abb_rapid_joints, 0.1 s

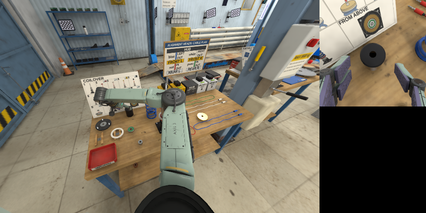R joints -6 98 -96 92 -117 87 -83, 712 438 113, 57 3 -82, 5 -100 0, 75. Torso joints 606. Base. Head 17 41. Camera 237 25 624, 72 22 -66, 30 -96 0
MoveAbsJ [-5.7,97.8,-96.1,91.6,-117.3,86.8,-83.4], vmax, fine, tool0;
g_MoveTo 74.7;
Set_torso [605.7];
Set_base [0.0,0.0,0.0];
Set_head [17.2,40.9];

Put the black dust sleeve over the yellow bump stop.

MoveAbsJ [-5.7,97.5,-96.4,91.3,-117.6,86.2,-83.6], vmax, fine, tool0;
Set_head [17.0,40.9];
